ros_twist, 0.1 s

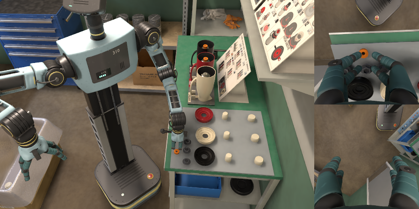R 382 -420 491, 0 0 -100, 0 100 0, 112, tips 19 -66 131, 19 66 131, -19 66 131, -19 -66 131. L 372 185 66, -1 0 -100, -71 70 1, 21, tips 19 19 131, 19 -19 131, -19 -19 131, -19 19 131. Base. Camera 1029 -362 1284, -58 38 -72, 58 81 -4

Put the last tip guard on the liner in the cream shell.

right_twist: {linear: {x: 0.000, y: 0.000, z: 0.000}, angular: {x: 0.00, y: 0.00, z: 0.00}}
right_gripper: {position: 0.112}
right_thumb: {thumb_x: 0.000, thumb_y: 0.000, thumb_z: 0.000}
right_index: {index_x: 0.000, index_y: 0.000, index_z: 0.000}
right_middle: {middle_x: 0.000, middle_y: 0.000, middle_z: 0.000}
right_ring: {ring_x: 0.000, ring_y: 0.000, ring_z: 0.000}
left_twist: {linear: {x: 0.003, y: -0.005, z: -0.002}, angular: {x: 0.00, y: 0.00, z: 0.00}}
left_gripper: {position: 0.021}
left_thumb: {thumb_x: 0.000, thumb_y: 0.000, thumb_z: 0.000}
left_index: {index_x: 0.000, index_y: 0.000, index_z: 0.000}
left_middle: {middle_x: 0.000, middle_y: 0.000, middle_z: 0.000}
left_ring: {ring_x: 0.000, ring_y: 0.000, ring_z: 0.000}
cmd_vel: {linear: {x: 0.000, y: 0.000}, angular: {z: 0.00}}
